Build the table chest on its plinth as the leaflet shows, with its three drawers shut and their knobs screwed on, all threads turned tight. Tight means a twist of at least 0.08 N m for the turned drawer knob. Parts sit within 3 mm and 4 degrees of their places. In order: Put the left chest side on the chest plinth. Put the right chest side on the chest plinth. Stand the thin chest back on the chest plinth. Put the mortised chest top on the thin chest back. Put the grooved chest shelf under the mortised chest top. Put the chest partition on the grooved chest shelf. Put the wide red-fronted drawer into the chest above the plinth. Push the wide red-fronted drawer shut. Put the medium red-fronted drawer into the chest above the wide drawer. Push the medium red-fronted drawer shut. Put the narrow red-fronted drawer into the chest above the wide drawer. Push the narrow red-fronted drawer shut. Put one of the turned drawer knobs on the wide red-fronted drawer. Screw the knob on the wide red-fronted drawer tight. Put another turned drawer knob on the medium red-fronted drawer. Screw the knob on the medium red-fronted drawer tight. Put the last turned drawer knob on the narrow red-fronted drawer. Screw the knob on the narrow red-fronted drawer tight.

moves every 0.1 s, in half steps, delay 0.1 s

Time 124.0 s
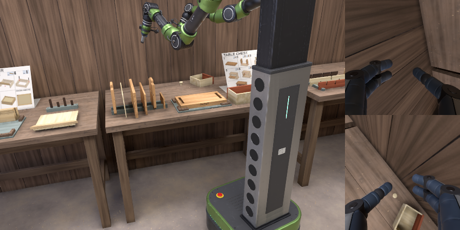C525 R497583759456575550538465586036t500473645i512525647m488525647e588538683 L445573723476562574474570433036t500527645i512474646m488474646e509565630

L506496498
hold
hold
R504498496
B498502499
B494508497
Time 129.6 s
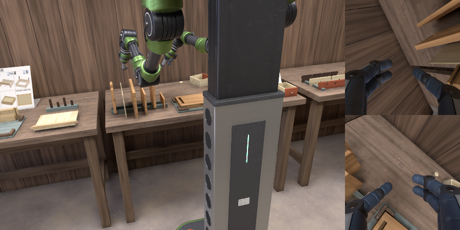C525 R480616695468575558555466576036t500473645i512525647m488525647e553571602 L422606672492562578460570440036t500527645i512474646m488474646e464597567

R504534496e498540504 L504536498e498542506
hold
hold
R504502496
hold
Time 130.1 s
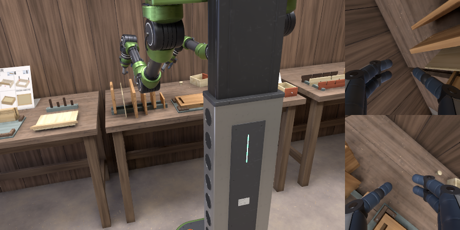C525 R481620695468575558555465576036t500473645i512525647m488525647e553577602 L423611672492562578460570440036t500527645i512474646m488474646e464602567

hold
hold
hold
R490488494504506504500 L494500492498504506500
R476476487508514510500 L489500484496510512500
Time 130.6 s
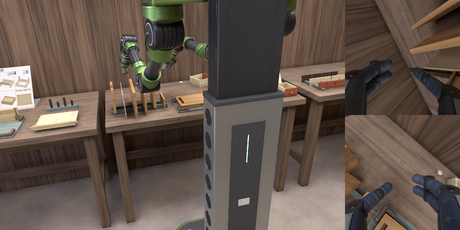C525 R480620695468575558556466575036t500473645i512525647m488525647e553577602 L422611672492562578460569440036t500527645i512474646m488474646e464602567

R457462474511524516500 L477502473491518520500
R443454464513532524500 L469504465489524528500
R436458448511536528500 L463508461487528532500
R436466436507538534500 L461508459487530536500
R439478422501540536500 L462508457485530535500
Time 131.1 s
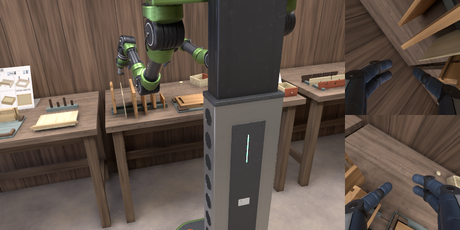C525 R470613689471567569574470561036t500473645i512525647m488525647e550588593 L416612666493566575440557444036t500527645i512474646m488474646e463605564

R445490414495540536500 L462508457485530537500
R453502406489540534500 L462508457485530537500
R459512402487542530500 L460508457485532537500
R468520401483542523500 L460508457485532537500
R475524405481542519500 L460508457485532537500
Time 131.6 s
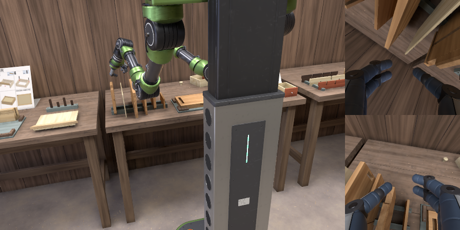C525 R461614672476565572592491539036t500473645i512525647m488525647e548600579 L408614658492572569418535454036t500527645i512474646m488474646e462609559

R483520419482536513500 L462508457487530536500
R488516438486528509500 L462508457487530536500
R493510460 L463506461487530536500
L465506461487528534500
R502502490498504502500 L471504467489524530500
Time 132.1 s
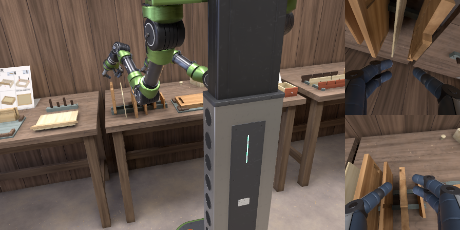C525 R458617661484570569597499523036t500473645i512525647m488525647e547604572 L401616650488575565405511470036t500527645i512474646m488474646e462613553

L479504473491518522500
L487502484
L492500490498506508500
R502498498
L502498498
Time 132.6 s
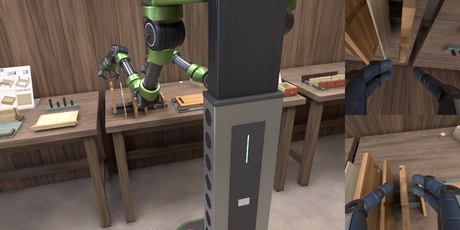C525 R458617661485571569598500522036t500473645i512525647m488525647e547604572 L397617647486577563402500478036t500527645i512474646m488474646e462614550

hold
hold
hold
hold
R502498500
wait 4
R502520498t500503500i500498500m500498500 L502520498
R504544498t500513496i500490497m500490497 L502544498t500492498i500506499m500506499
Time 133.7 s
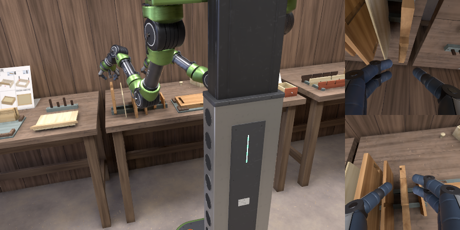C525 R458617661484571569598500522035t500473645i512525647m488525647e547604572 L397617647486576563402500478036t500527645i512474646m488474646e462615550

R504574498t500504499i500497499m500497499 L504574496t500498500i500503500m500503500
R504590498t500514495i500489497m500489497 L504590498t500493499i500506499m500506499
R504588498t500496502i500502502m500502502 L504588498t500483494i500514496m500514496
R504574496t500499502i500500502m500500502 L504574498t500498500i500502500m500502500
R504548496t500498503i500499502m500499502 L504548498t500491497i500508498m500508498
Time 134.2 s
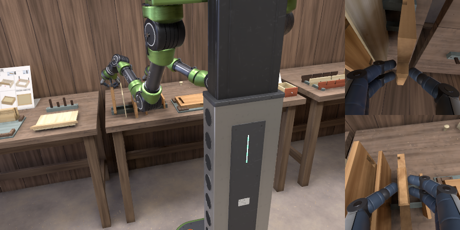C525 R458633661485571569598500522021t500481644i512519646m488519646e549606570 L397632647486577563402500478013t500514642i512484644m488484644e465618546

R502526498t500502501i500496500m500496500 L504528496t500502502i500500501m500500501
R502512498t500504501i500495500m500495500 Lt500488496i500510497m500510497
Rt500504500i500495500m500495500 Lt500479489i500517493m500517493
Rt500505500i500495500m500495500 Lt500476487i500519492m500519492
Rt500501500i500495500m500498500 Lt500476487i500520491m500520491
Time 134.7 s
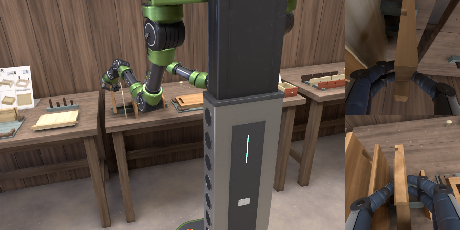C525 R458636661485571569598500522013t500484646i512514647m488514647e549607570 L398636647486576563402500478010t500512642i512485644m488485644e465619545

Rt500512495i500492496m500492496
Rt500523488i500483492m500483492 Lt500477488
Rt500532481i500477488m500476488
Rt500530482
R502494498t500529483i500476488 L502496498
R502474498 L502478498
R502450498500498500500 L502454498
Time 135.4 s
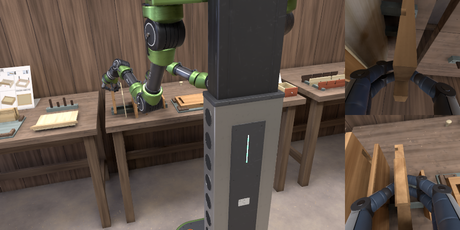C525 R458636661485571569598500522010t500487644i512513646m488513646e549607570 L398636647486577563402500478010t500512642i512485644m488486644e465619545

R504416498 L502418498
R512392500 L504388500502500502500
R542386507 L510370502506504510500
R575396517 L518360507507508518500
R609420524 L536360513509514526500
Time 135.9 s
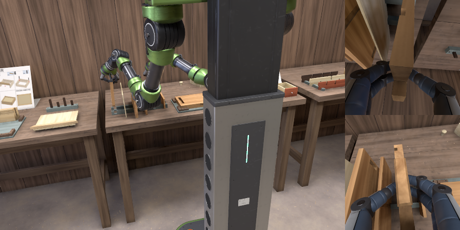C525 R462619662484571569597500523010t500487644i512513646m488513646e550606572 L398617648484575564402497479010t500512642i512485645m488485645e463616549

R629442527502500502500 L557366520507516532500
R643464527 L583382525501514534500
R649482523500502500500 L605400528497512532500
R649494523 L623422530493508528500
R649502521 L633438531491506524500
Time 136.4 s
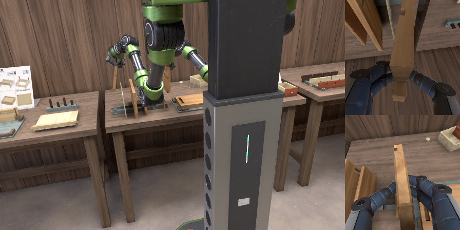C525 R488611667484570569597501522010t500487644i512513646m488513646e562613572 L413596652475570566403477488010t500512642i512485645m488485645e469614555

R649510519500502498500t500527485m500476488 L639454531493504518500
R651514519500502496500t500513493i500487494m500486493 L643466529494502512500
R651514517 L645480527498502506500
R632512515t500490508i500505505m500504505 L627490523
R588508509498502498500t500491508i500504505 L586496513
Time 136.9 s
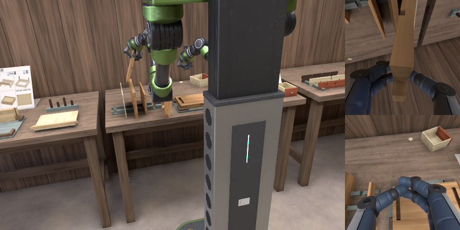C525 R516614671485571569598499522000t500501639i512503643m488503643e575619570 L439590658470571564405469491010t500512642i512485645m488485645e481613560

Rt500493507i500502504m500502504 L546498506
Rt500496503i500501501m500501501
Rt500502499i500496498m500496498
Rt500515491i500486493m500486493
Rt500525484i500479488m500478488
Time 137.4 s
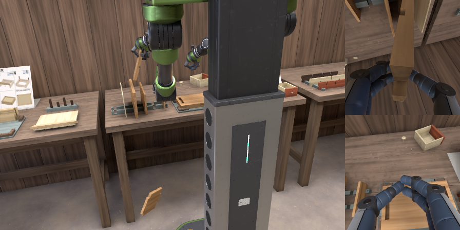C525 R521615672486571569598499521000t500496644i512504646m488504646e578619570 L444590659471571564405469491010t500512642i512485645m488485645e484613560

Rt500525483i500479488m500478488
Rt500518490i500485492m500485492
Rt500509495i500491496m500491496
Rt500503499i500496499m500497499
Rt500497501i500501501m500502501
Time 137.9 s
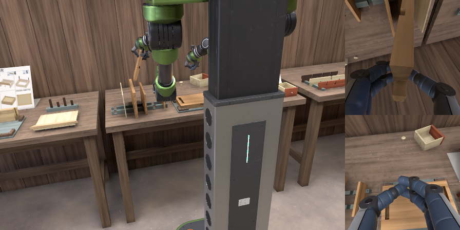C525 R521614672486571569598499521000t500499642i512502645m488501645e578619570 L444590659471571565405469491010t500512642i512485645m488485645e484613560

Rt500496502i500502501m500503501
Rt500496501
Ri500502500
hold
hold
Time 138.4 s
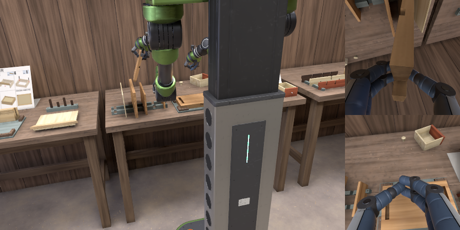C525 R521614672486571569598499521000t500496643i512503646m488503646e578619570 L444590659471571565405469491010t500512642i512485645m488485645e484613560

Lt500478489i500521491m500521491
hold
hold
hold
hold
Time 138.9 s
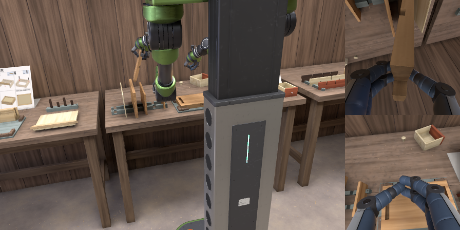C525 R521614672486571569598499521000t500496643i512504646m488503646e578619570 L444590659471571565405469491010t500512642i512485645m488486645e484613560

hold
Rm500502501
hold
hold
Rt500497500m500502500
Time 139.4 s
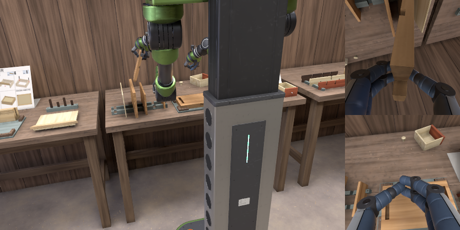C525 R521614672486571569598499521000t500496643i512504646m488503646e578619570 L444590659471571565405469491010t500512642i512485645m488486645e484613560

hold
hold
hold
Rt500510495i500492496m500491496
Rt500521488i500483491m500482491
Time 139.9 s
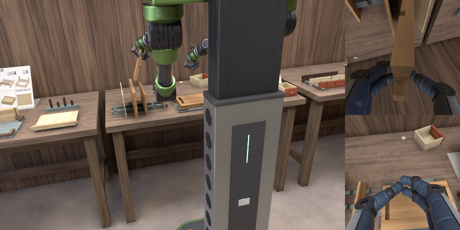C525 R521614672486571569598499521000t500494642i512504645m488504646e578619570 L444590659471571565405469491010t500512642i512485645m488486645e484613560

Rt500526483i500479487m500478487
Rt500519489i500484492m500484491
Rt500510495i500491495m500491495
Rt500503499i500496499m500496499
Rt500497502i500501501m500501501
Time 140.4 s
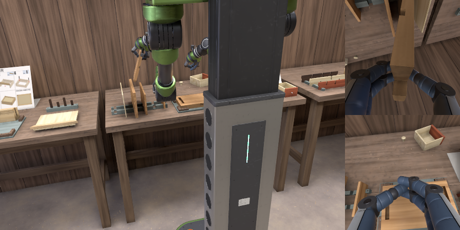C525 R521614672486571569598499521000t500500640i512501644m488500644e578619570 L444590659471571565405469491010t500512642i512485645m488486645e484613560

R504504490500498500500t500495502i500503501m500503501 L510500496
R511514472500496500500t500485503i500513502m500513502 L528510497500498496500
R522528449498492498500t500474503i500523502m500522502 L554522498500498492500
R533544421496488496500t500470503i500526502m500528502 L582534499501496486500
R542556401494486494500t500481502i500520501m500520501 L604544500501494484500
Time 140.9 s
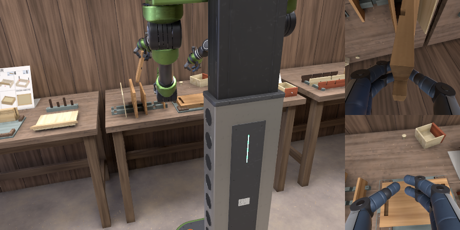C525 R523618666485572568597498524026t500477644i512520647m488519647e580622565 L450593659473571564404472490010t500512642i512485645m488486645e487613559

R546564390494484494500i500510500m500511500 L618548502501494482500
R548568384494484494500t500498501 L624552502501494480500
R548570382494482494500m500500499 L626554503501494480500
R548570382492482494500t500501500 L626556501501494478500
R548570382492482494500i500499500 L628556501501494478500
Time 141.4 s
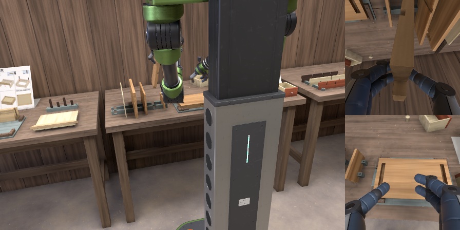C525 R532631645480575563594495535044t500469645i512530647m488529647e590629545 L474603660479574564402485486010t500512642i512485645m488486645e495615557

R546570382492482494500 L628556501501494478500
R546570380494482494500t500501500 L628556501501494478500
R546570380494482494500t500501500 L620560500501496480500
R548572380494484494500t500502500i500499499m500499500 L606566500501496482500
R548572382492484494500 L584568499501496486500
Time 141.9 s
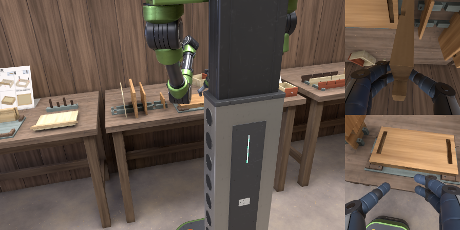C525 R541645622476578558589493546042t500470645i512529647m488529647e600631523 L497615661487576564402498482010t500512642i512486645m488486645e503615555

R546572382492482494500 L552564498
R546568384494482494500 L526552497
R544568386494482494500
R540560395494486494500 L502516498
R531548415496488494500
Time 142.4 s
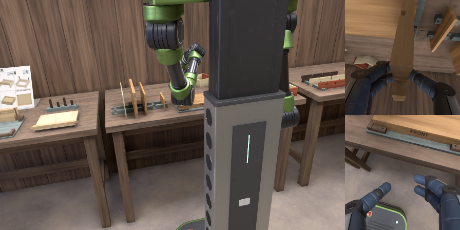C525 R550658600473581552583492556040t500471645i512528646m488528647e607626501 L504624661489576564402502480010t500512642i512486645m488486645e504616553

R522534439496492496500
R513520464
hold
hold
hold
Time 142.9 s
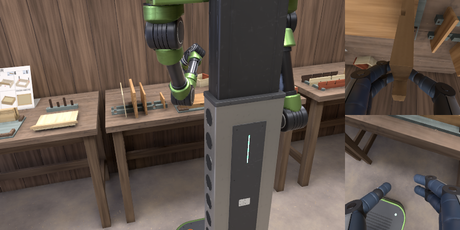C525 R553663593473583549581491559040t500471645i512528646m488528647e609624494 L504625661489576564402502481010t500512642i512486645m488486645e504616553

R500500496
hold
hold
hold
R496500498 L496498496
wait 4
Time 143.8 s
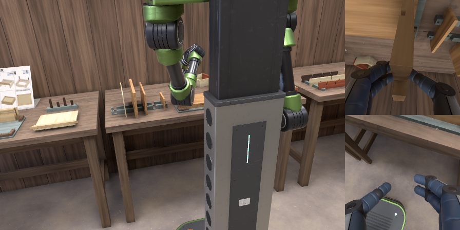C525 R552663593473583549580491559040t500471645i512528646m488528647e609624494 L504625661489576564402502481010t500512642i512486645m488486645e504616553

L500508498502502498500
L500520498502502496500
L498524498
L498522498
L498516498
L500514498
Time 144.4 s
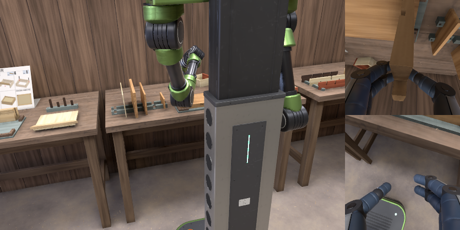C525 R552663593473583549581491559040t500471645i512528646m488528647e609624494 L504629661491576564402503482010t500512642i512486645m488486645e503617551

hold
hold
hold
Lt500479489i500522490m500522490
hold
hold
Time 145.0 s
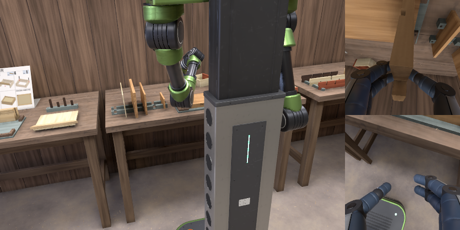C525 R552663593473583549581491559040t500471645i512528646m488528647e609624494 L504630661491576564402504482010t500513642i512486645m488486645e503618551

L498506496
L498512496
L498518496
L500518498t500483493i500516493m500516493
L500514498t500494498i500506498m500506498
L500508498t500501500i500499500m500499500
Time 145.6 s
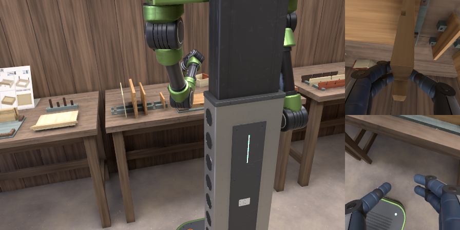C525 R552663593473583549581491559040t500471645i512528646m488528647e609624494 L504633661491576564402504482010t500513643i512486645m488486645e503618550

L500506498500500498500t500502500i500498500m500498500
Lt500503500i500497500m500497500
L498504498t500504500i500496500m500496500
Lt500507501i500494501m500494501
Lt500507502
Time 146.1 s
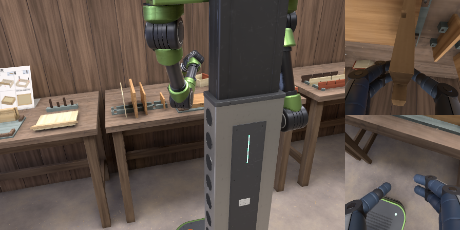C525 R552663593473583549581491559040t500471645i512528646m488528647e609624494 L504634661491576564402504482020t500518643i512481645m488481645e503618550

Lt500506502i500496501m500496501
R502498498 L500494498
R518492509504502494500 L500474498t500502501
R537482523508504486500 L498446498i500499500m500499500
R565472542513506476500 L492412494m500499500
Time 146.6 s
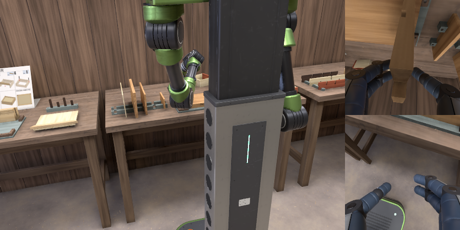C525 R554662594475583551581489558040t500471645i512528646m488528647e608624494 L504631661491576564402504481030t500524645i512477646m488477646e503618550

R586462555517510471500 L481388485502496500500t500504500i500496500m500496500
R604454564519512465500 L451394466502492498500
R612450568521512463500 L420414447504486498500
R616448568521514461500 L399452426502480498500
R618448566521514461500 L389486410502478500500
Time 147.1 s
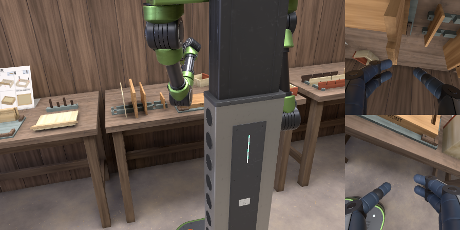C525 R573654606495579561579465550040t500471645i512528646m488528647e602626498 L494614655488575565403506476038t500528645i512473646m488473646e501618552

R620448562523514461500 L394516400500476500500
R622446560523514461500 L402538392500476502500
R624444558523514461500 L408552391498476504500
R624444556521514461500 L414560389496476506500
R626442553521514461500 L416566389496474506500
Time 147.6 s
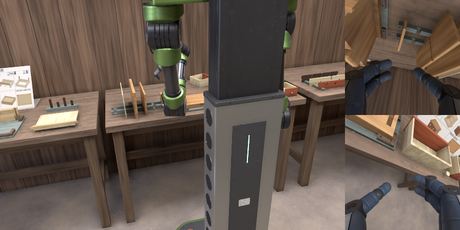C525 R597644618519567571571440537040t500471645i512528646m488528647e596628504 L475620635478575562408505462038t500528645i512473646m488473646e494625536

R626440549521514461500 L418570391494474504500
R626438545523514461500 L418574391494472504500
R627434541523514461500 L418574393494470504500
R625432534523512461500 L420576393494468504500
R625428530521512461500 L420578395494466504500
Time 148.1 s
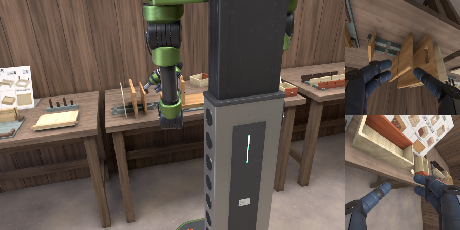C525 R621632627540549577557420521040t500471645i512528646m488528647e594630512 L459634615465576554416501445038t500528645i512473646m488473646e490630517

R625424524521512461500 L420580399494464502500
R625422520521512461500 L417582401492462502500
R624418514521512461500 L417586403494460500500
R622414510521510461500 L417588405494458500500
R618410504519510461500 L419590407494456498500
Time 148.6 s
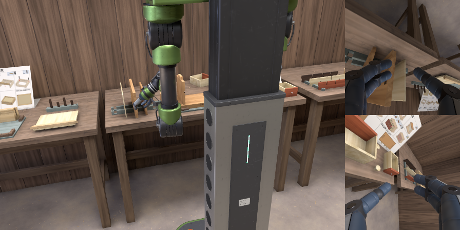C525 R645617631555526579536407506040t500471645i512528646m488528647e593631520 L442650596453578541432498427038t500528645i512473646m488473646e490631504

R616408500519510459500 L421590405496454496500
R612406496519510459500 L427590401496452496500
R612402492519510459500 L434590398498452494500
R610400490519510459500 L444584392498454494500
R609400488519510459500 L454578392500456494500
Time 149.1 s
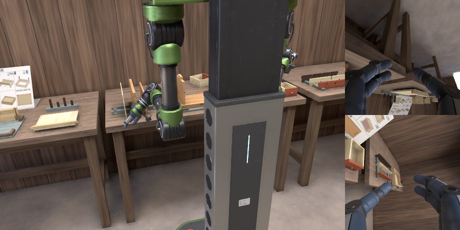C525 R667599631563501578510401493040t500471645i512528646m488528647e596631527 L428668577446581524457498410038t500528645i512473646m488473646e491631498

R605402488519510461500 L465564405500462494500
R601408488517510463500 L475550423500470496500
R584422491515508469500 L484530451
R564440492511508474500 L493516474500490498500
R540460493
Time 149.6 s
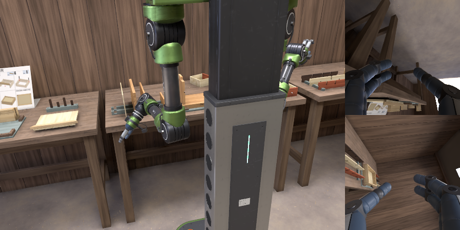C525 R685582630564478573487402482040t500471645i512528646m488528647e602631535 L423677564445582514474499403038t500528645i512473646m488473646e494631494

hold
hold
hold
hold
hold
B497503504
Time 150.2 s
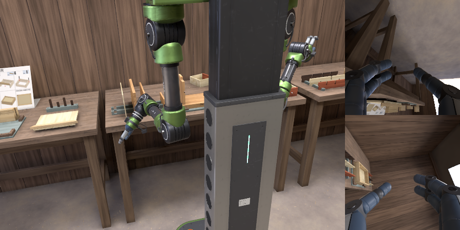C525 R688579629565475572483403481040t500471645i512528646m488528647e604631536 L423677563445582514475499403038t500528645i512473646m488473646e494631494

B489512515
B478524530
L494500492 B469534542
B465538547
B467537544
